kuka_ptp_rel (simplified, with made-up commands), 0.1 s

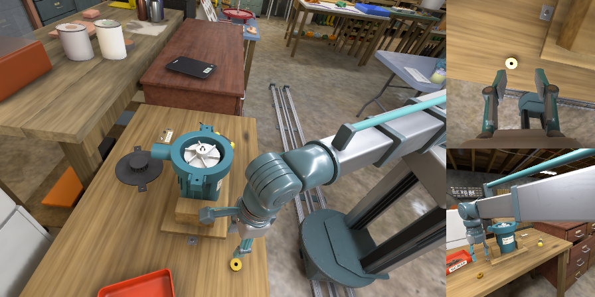R joints -28 87 126 126 -2 -82 -165, 700 339 110, 10 1 -99, 24 -97 1, 45. Torso joints 674. Base. Camera 777 561 607, -4 -73 -69, -99 -5 11

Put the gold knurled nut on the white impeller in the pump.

PTP_REL {A1 -0.16, A2 -0.60, A3 2.4, A4 2.4, A5 0.60, A6 -0.61, A7 0.03}
